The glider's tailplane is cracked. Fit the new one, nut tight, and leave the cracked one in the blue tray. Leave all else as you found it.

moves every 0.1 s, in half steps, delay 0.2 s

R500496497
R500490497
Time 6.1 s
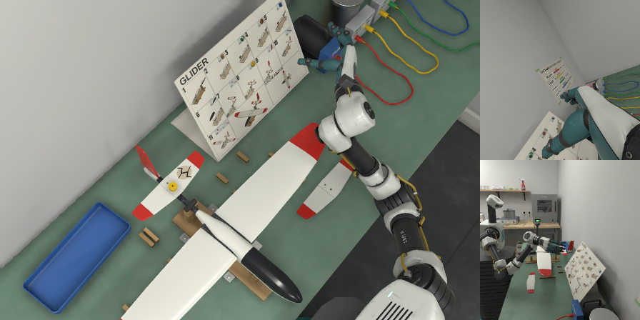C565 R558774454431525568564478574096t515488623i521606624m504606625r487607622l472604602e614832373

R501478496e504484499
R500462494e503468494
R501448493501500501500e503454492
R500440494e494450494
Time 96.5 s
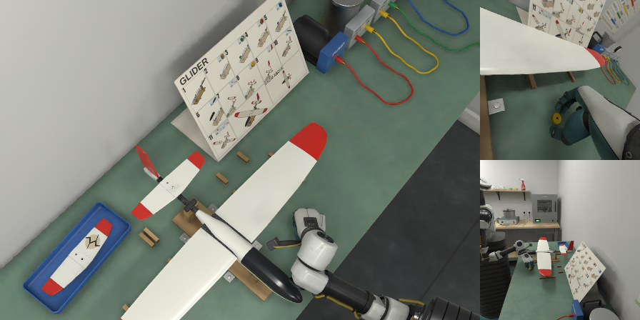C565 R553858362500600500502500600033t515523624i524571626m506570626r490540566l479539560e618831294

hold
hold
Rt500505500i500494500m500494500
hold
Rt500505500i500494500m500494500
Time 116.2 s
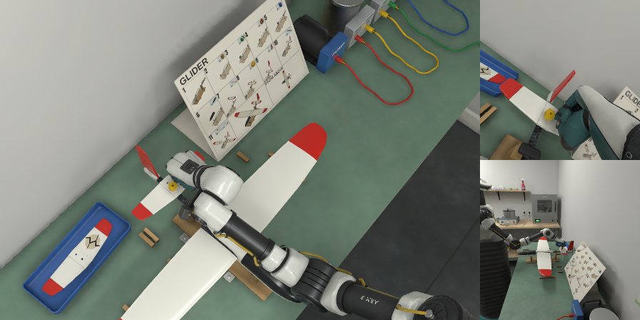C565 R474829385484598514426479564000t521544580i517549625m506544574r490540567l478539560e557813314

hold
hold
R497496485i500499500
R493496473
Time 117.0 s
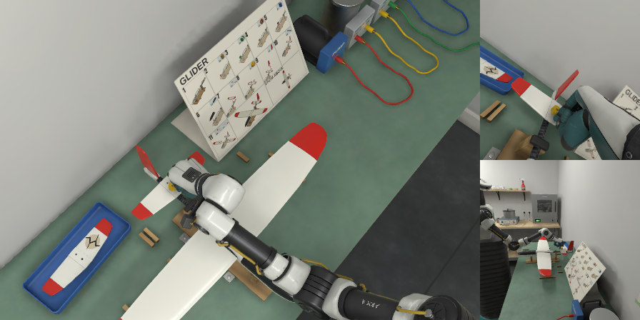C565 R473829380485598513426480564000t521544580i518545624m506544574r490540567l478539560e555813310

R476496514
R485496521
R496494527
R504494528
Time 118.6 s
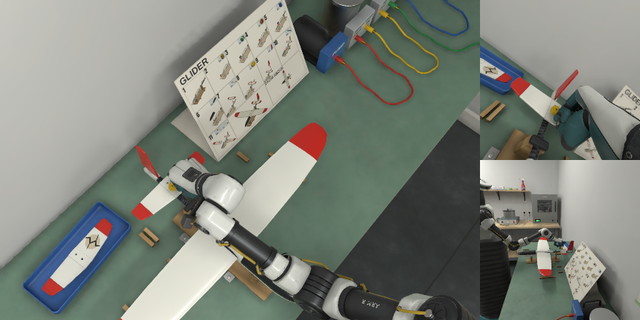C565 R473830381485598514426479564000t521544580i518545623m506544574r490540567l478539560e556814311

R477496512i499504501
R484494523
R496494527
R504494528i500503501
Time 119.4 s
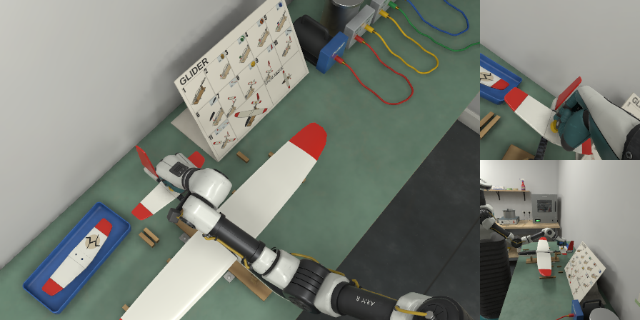C565 R467829385484598513426479564000t521544580i518547624m506544574r490540567l478539560e551808314

R527498481
R518496473
R507498467
R496496467i499504501
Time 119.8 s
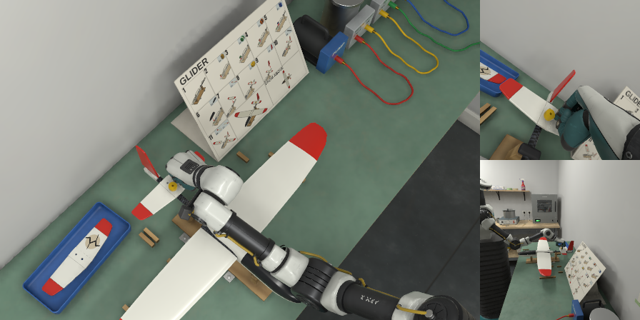C565 R473829386484598514426479564000t521544580i517548624m506544574r490540567l478539560e556812315

R483498469
R471496474i499505502
R466496487i499505502
R468496500i499506502
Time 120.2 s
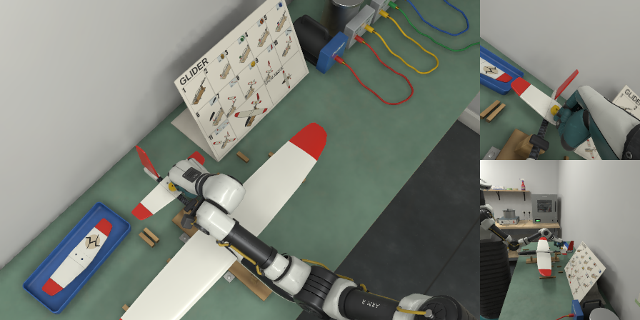C565 R473830380485598513426480564000t521544580i518546624m506544574r490540567l478539560e555813310

R476496514i499507502
R483494525
R495494529i499504501
R504492528
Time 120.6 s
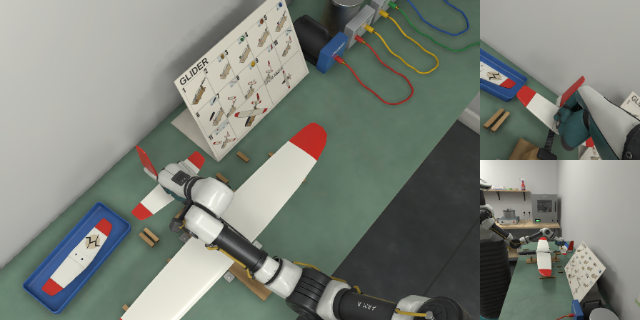C565 R467830380485598513426480564000t521544580i517549625m506544574r490540567l478539560e552811310

R517494522
R526496515i500501500
R530498504i500499500
R528498496
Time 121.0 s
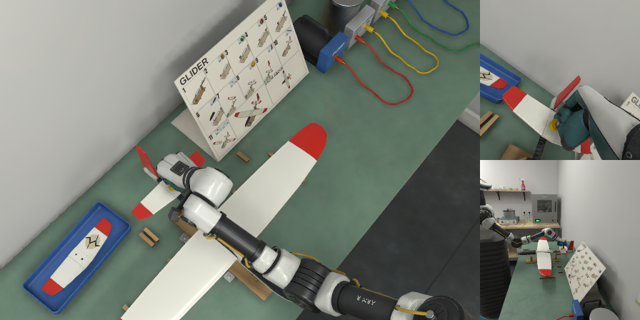C565 R467829386484598513426479564000t521544580i517550625m506544574r490540567l478539560e552808315

R520498493i500499500
hold
R502496497
hold
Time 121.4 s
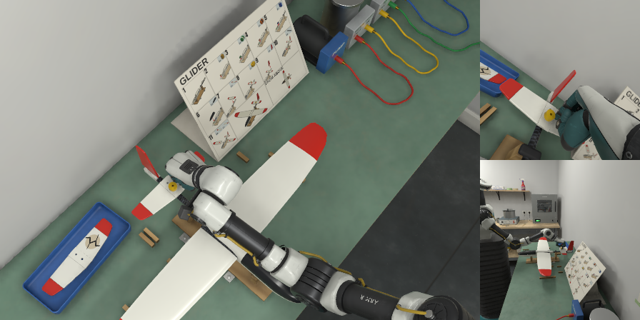C565 R472829387484598514426479564000t521544580i517549625m506544574r490540567l478539560e556811315

hold
R506496485
R511496477
R507498467
R497496466
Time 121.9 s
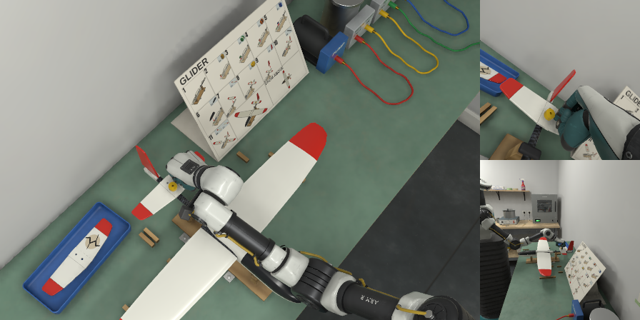C565 R473829386485598514426479564000t521544580i517547624m506544574r490540567l478539560e556811315

R482498467
R471496474
R468496488
R469494501
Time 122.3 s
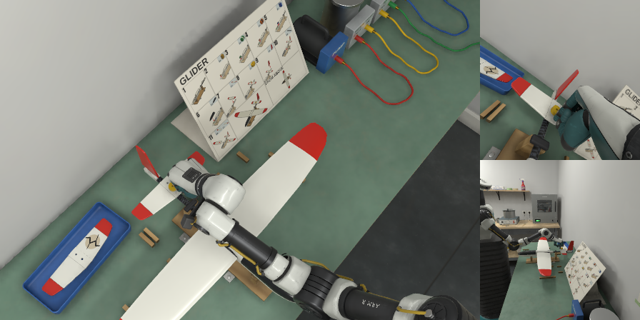C565 R473830380485598513426480564000t521544580i518545624m506544574r490540567l478539560e555813310

R476494514i499504501
R482494522i499504501
R496494527
R506492529
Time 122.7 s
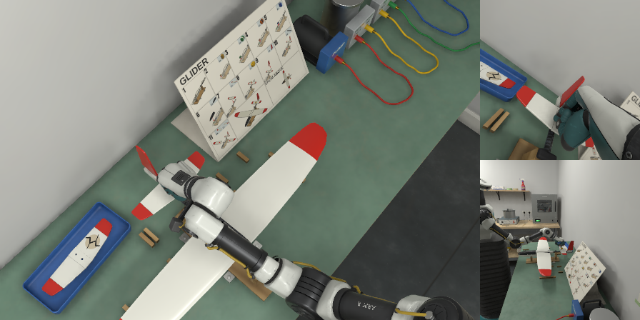C565 R467829380485598513426480564000t521544580i518546624m506544574r490540567l478539560e552810310

R518494524
R528496519i499504501
R534500506i499504501
R534498494i499504501
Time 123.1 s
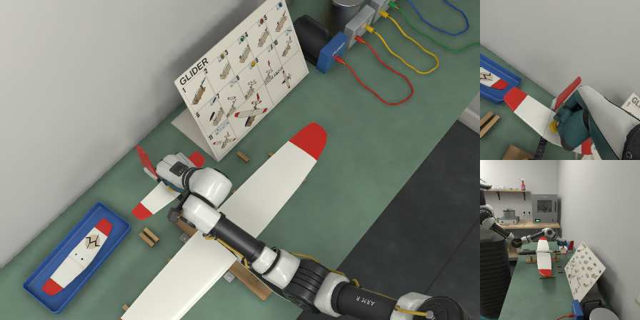C565 R467829386484598513426479564000t521544580i517547624m506544574r490540567l478539560e551808314

R527498481
R520496474
R510498478
hold
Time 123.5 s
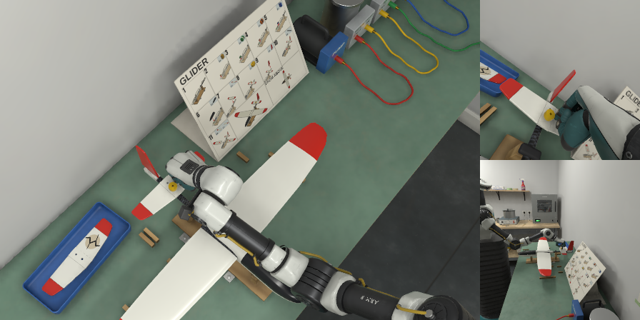C565 R473829386484598514426479564000t521544580i517549625m506544574r490540567l478539560e556812315

hold
hold
R502496485
R503494474
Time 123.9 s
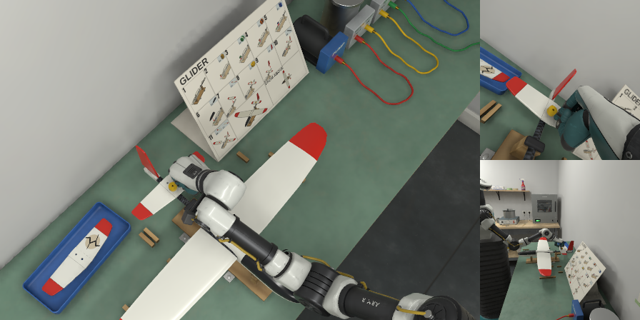C565 R474829384484598514426479564000t521544580i517548625m506544574r490540567l478539560e557813313

R503484471
R498472480498500499500
R492464493493500492500i500501500
R486464504484500484500i500501500
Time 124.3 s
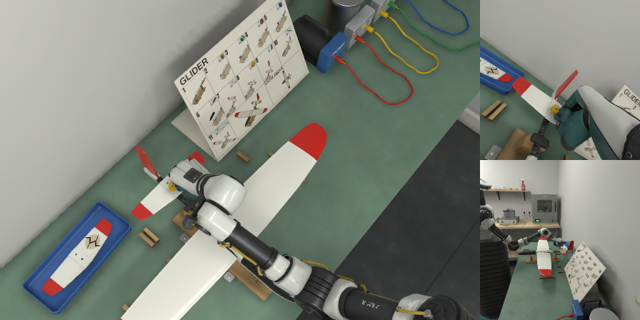C565 R474827380485598513426480564000t521544580i517548625m506544574r490540567l478539560e557814311

R483470509481500477500
R484476507481500477500i500502501
R490484501487500486500i500502501
hold
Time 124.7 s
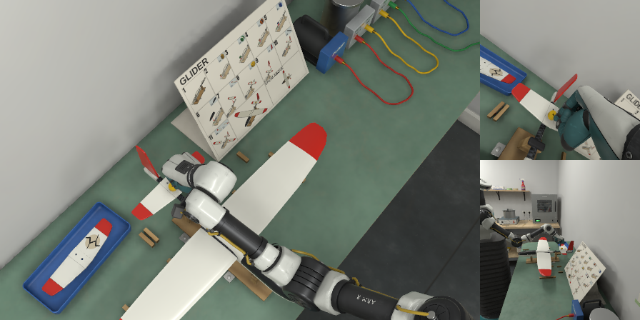C565 R472823381496600503425494565000t521544580i518546624m506544574r490540567l478539560e550807315

hold
hold
hold
Rt500501502i499503501m500500501
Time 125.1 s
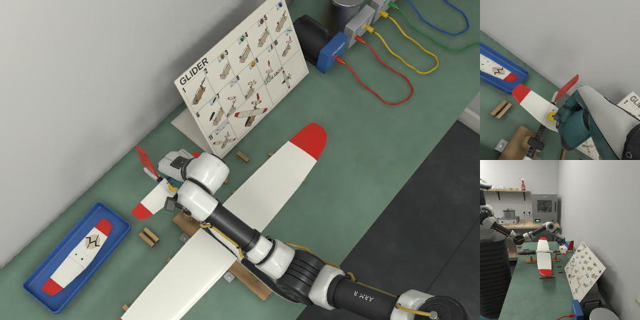C565 R472822381500600499425500566000t521544580i518548625m506544574r490540567l478539560e547802317

Rt499499518i499517504m499500512
Rt497481538i501536504m498514535
Rt495458540i502543501m499537546l501500500
Rt496448523i505535497m501557535
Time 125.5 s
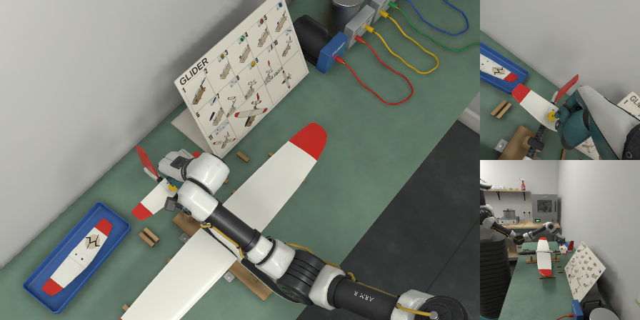C565 R472822381500600500425500566000t520544592i517559627m506543583r490540567l478539560e547802317

Rt498464506i506523496m502547515l501500500
Rt499483498i505514496m501527501
Rt499493498m500510499
hold
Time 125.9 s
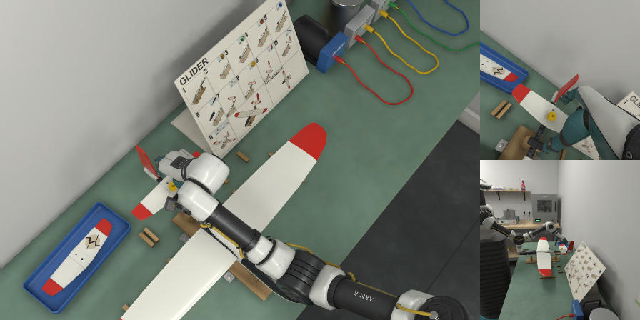C565 R472822381500600500425500566093t516492624i522599626m506601626r490540567l478539560e547802317

hold
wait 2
R501496498500498500500t500502501i500502499m500498500
R501498498500492500500t500517501i500491499m500488500
R500500500500482500500t500516501i500492499m500488500
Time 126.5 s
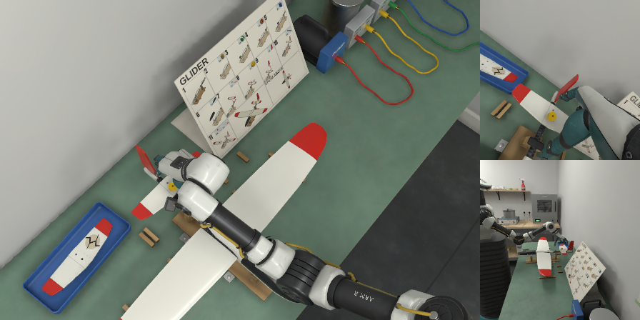C565 R472822381500600500425500566096t515488623i524601626m506606625r490540567l479539560e547802317

R498502499500472500500i500492499m500488500
R497502501500466500500t501506500i500490499m500488500
R499502502502464501500t500503498i500487500m500488500
R497502501502462501500t500501498i500488500m500488500
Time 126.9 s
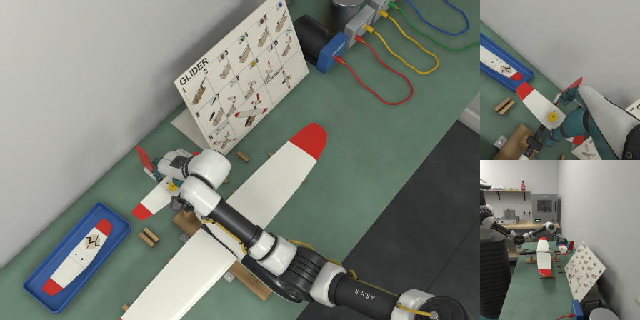C565 R471822381500600499416500555072t515505627i524591625m506592625r490540567l479539560e547801319

R497504501500460500500t500510499i500488500m500488500
R497504501500460500500t500512500i500488500m500488500
R500504500500462500500t500512500i500495500m500490500
R498502499500462500500t500511500i500495500m500495500
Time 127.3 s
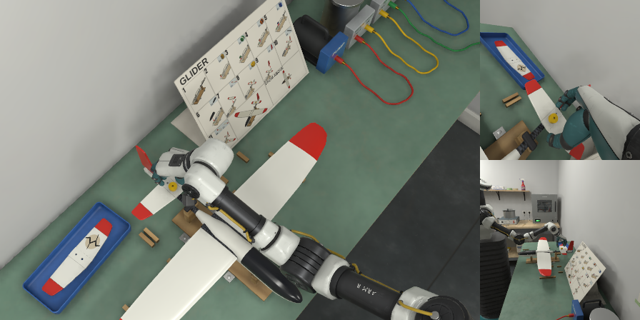C565 R470824382500600500404500528045t515514624i524572625m506574625r490540567l479539560e549798325

R498502499499460502500t500499500i500499500m500499500
R497504501499462502500t500503499i500495499m500497499r500500498l500500499
R499504502500464500500t500504500i500499500m500499500r500500499l501500500
R498504499500470500500t500505500
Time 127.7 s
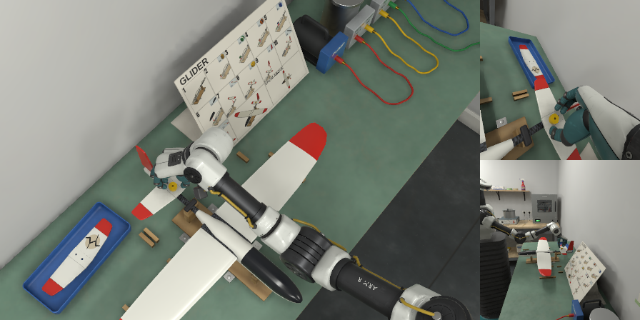C565 R470825382500600500400500505034t515520624i524569625m506569625r490540566l479539560e549794328

R501504498502478501500t500504501r500500501l500500501
R499504497502486501500t500503500i500498500m500498500l500501500
R501504498t500499500i501500500m501500500l500501500
R500504496t499500500i500501500l501500500
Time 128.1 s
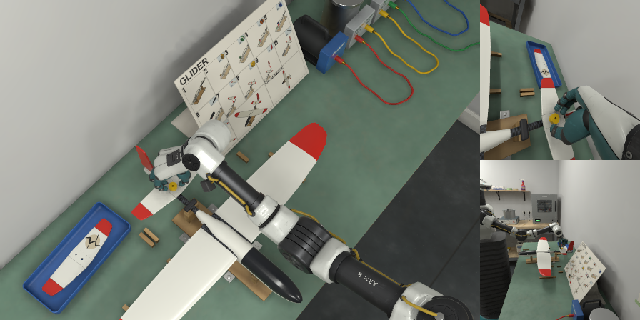C565 R470827383500600500401500486028t515525624i524568625m506568625r490540566l479539560e547788331

R502506497t499500500m500501500l500499500
R500504496t500501500
R502502497
R502502497500498500500
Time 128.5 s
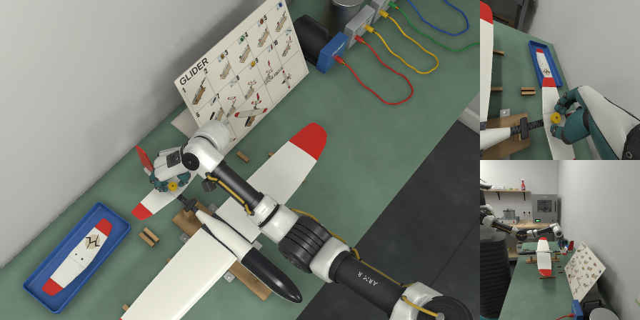C565 R469829383500600500401500485027t514525624i524568625m506568625r490540566l479539560e547788332

hold
R502496497500500500500
hold
hold
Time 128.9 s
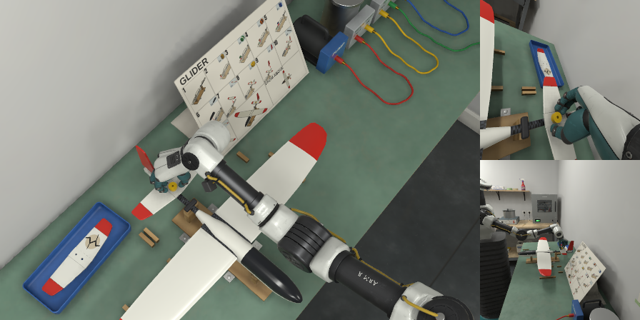C565 R469830383500600500401500484027t515526624i524568625m506568625r490540566l478539559e547787332

hold
Rt500505500i500490500m500495500
hold
Rt500505500i500495500m500495500
Rt500504500i500501499m500495500
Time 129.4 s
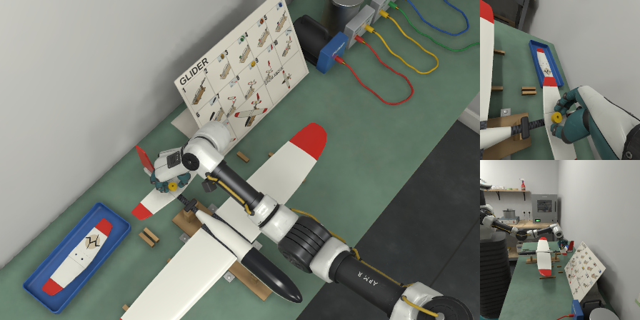C565 R470830383500600500401500484021t515528624i524564626m506565625r490540566l478539559e547788332

Rt500503499i499496499m500499500
Rt501511497i499491498m500496498r500500498l500501498
Rt502515495i498488497m500494497r500500497l501500497
Rr500500497l501501497
R501496498500510500500t501515495m500493497r500500497l501501497
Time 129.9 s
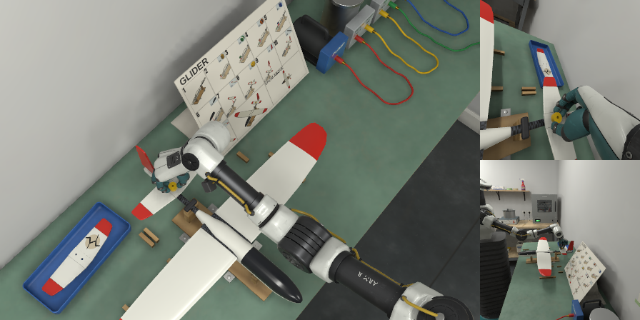C565 R469829383500600500401500484016t515531624i524562626m506562625r490540566l478539559e547788332

R501496498500528500500i498489496r500500497
R500496496500548500500r500500497l500500498
R502496497502564501500t502517494i498488496m499493497r500500497l500500498
R502496497500574500500t502515495i498490497m499494497l500500498
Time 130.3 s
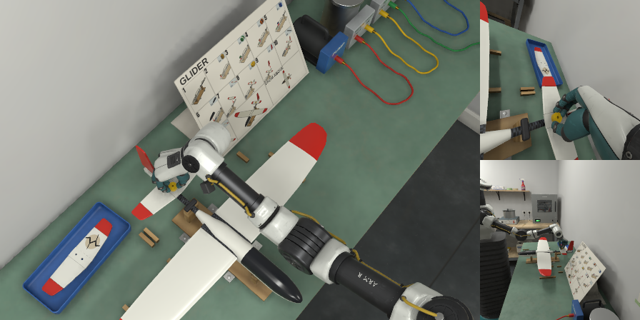C565 R469830383500600500400500496014t515532624i524560626m506561625r490540561l479540555e548793329

R501496498500582500500t503517495i498489497m500493497r500501497l500501498
R499496497501586498500t503519494i497487496m500492497l500501498
R499496497501590498500t503517494i497488496m500493497
R499496497501590498500t503519493i497488495m500492497r499501499l500501499
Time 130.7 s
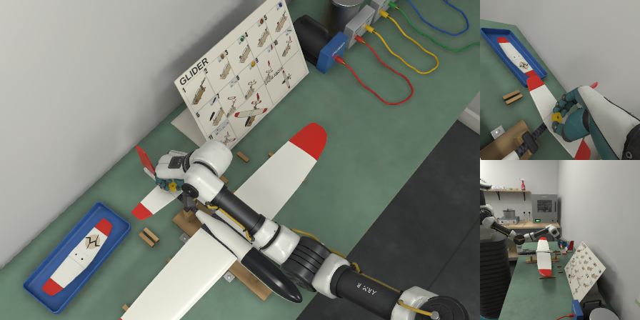C565 R470830383500600499407500538013t514532624i525560626m506561624r490540558l479540553e549800323

R499496497501590498500t504522492i497487495m500491496
R502496497503586499500r500501499
R502496497503580499500r500502499
R501496498500572500500
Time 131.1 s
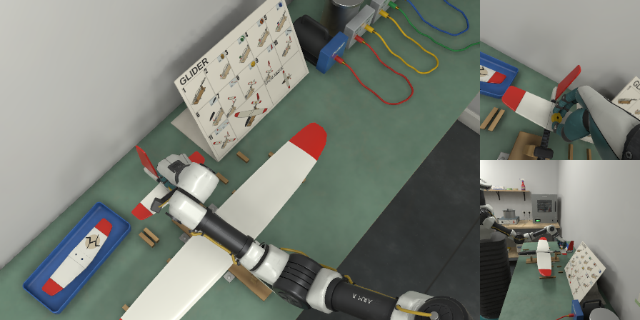C565 R469830383500600499452501587013t514532624i525559625m507560625r490542557l478542551e542799313

R501496498500562500500t504516495i497491497m499495498
R501496498500544500500t505516495
R502496497501522498500t506516495
R502496497500508500500
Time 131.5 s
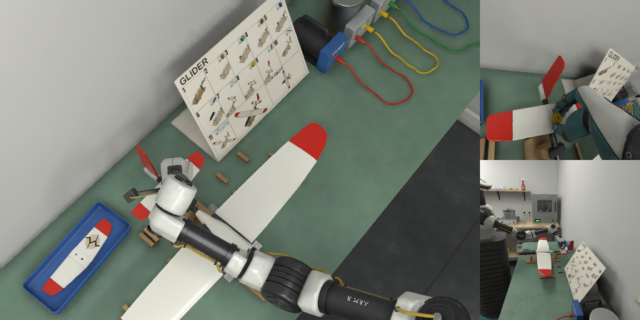C565 R469830383500600500491500600013t513532624i525559625m506560625r490543556l478542551e537793312

Rt507518494i498489496m500493497
Rt507520493i498488496m500492497
Rt505516495i498491497m500494497
Rt501505499i499497499m500498499
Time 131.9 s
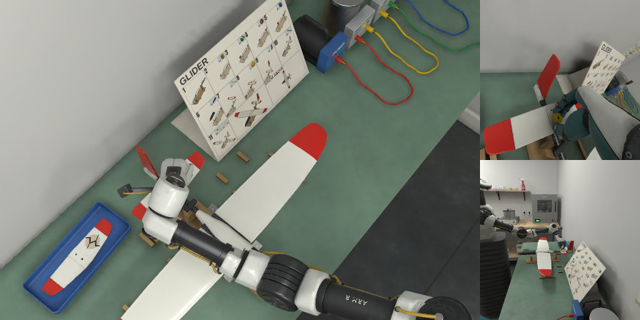C565 R469830383500600500502500600013t513532624i524559626m506560625r490543556l478542551e535790312

R501494498t500499500i499501500m500501500
Rt500497500i499503500m500503500
Rt500495500i500505500m500505500
Rt502484500i500518499m500517500r500498503l501498502
Rt502478500i499522500m500522501l500499503
Rt502484500i499518499r500498507l500498506
